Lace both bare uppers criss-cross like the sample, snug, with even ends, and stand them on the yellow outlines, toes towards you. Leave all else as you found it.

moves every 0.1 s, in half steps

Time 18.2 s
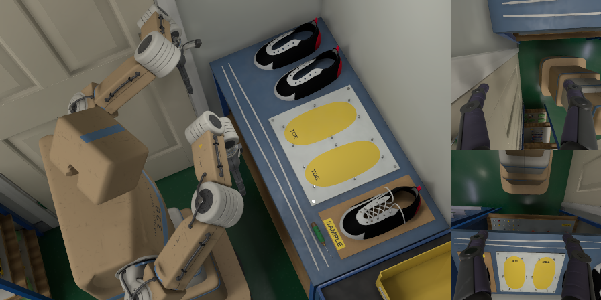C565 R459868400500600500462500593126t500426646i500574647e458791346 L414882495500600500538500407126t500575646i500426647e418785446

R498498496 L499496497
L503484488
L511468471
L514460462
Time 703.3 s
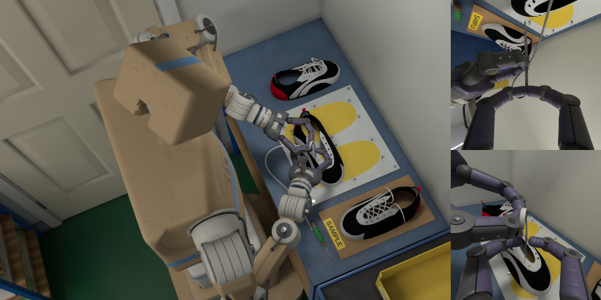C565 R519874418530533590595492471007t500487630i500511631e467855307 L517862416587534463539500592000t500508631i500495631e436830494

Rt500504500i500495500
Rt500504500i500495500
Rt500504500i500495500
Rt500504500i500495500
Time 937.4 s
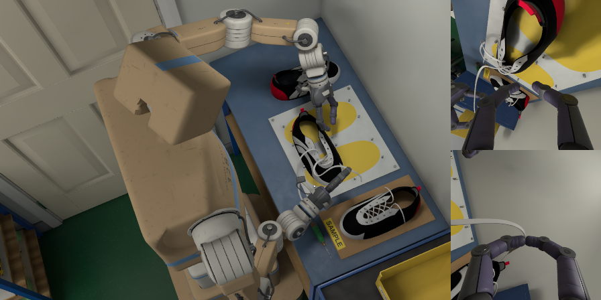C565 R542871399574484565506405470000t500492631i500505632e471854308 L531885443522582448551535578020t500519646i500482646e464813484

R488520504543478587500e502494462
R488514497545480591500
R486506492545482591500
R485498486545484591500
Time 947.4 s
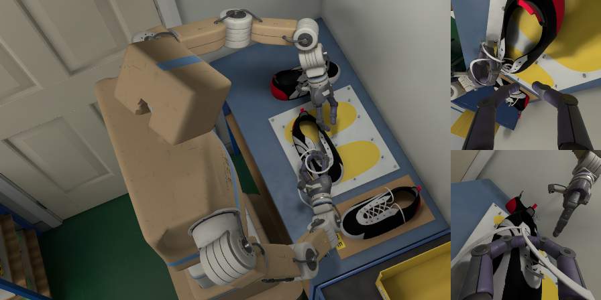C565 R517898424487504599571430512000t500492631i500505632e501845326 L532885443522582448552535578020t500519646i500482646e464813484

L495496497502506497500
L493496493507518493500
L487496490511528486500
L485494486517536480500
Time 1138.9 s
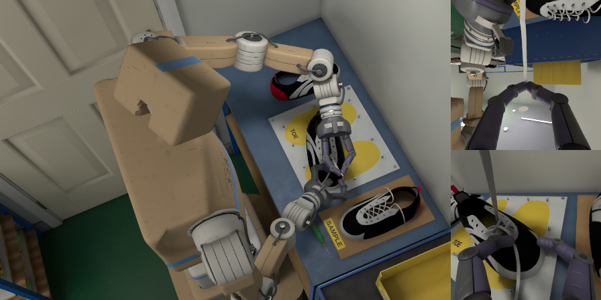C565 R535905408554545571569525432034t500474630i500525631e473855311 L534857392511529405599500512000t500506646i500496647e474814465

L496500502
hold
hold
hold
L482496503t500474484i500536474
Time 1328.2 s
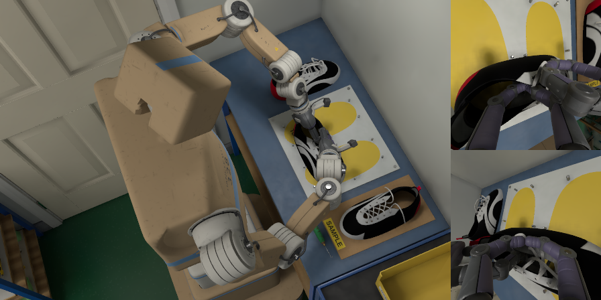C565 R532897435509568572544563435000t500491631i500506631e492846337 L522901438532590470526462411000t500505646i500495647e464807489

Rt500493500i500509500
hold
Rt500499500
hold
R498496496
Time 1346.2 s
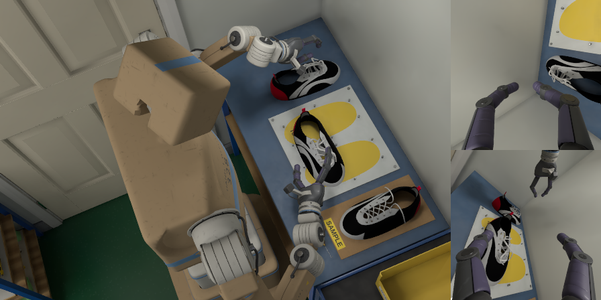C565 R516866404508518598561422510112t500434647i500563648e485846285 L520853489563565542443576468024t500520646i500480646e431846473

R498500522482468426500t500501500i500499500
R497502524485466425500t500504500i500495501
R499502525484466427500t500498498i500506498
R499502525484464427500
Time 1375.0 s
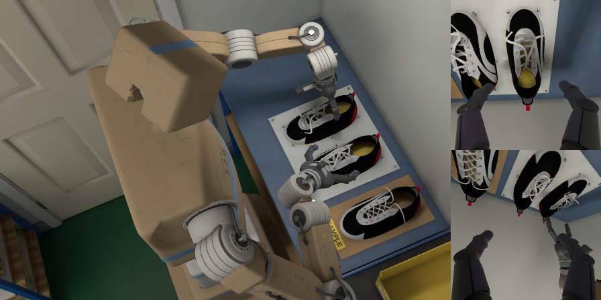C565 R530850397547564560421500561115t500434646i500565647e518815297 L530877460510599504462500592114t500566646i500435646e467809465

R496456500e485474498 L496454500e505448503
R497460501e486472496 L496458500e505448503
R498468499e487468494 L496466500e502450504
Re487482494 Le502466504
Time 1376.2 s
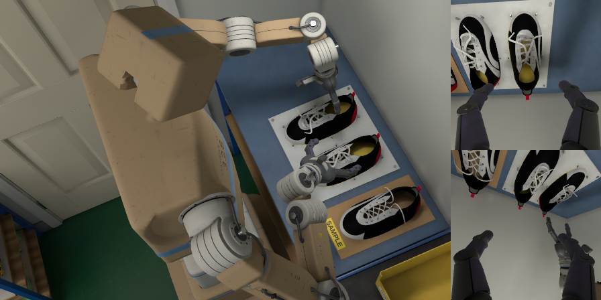C565 R530842397547564560421500561115t500434646i500565647e514808295 L530869460510599504462500592114t500566646i500435646e468798466

hold
hold
hold
hold
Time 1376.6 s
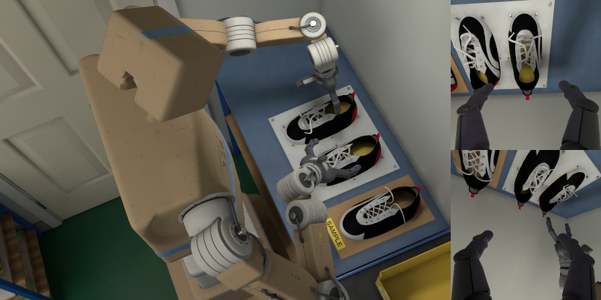C565 R530842397547564560421500561115t500434646i500565647e514808295 L530869460510599504462500592114t500566646i500435646e468798466

done
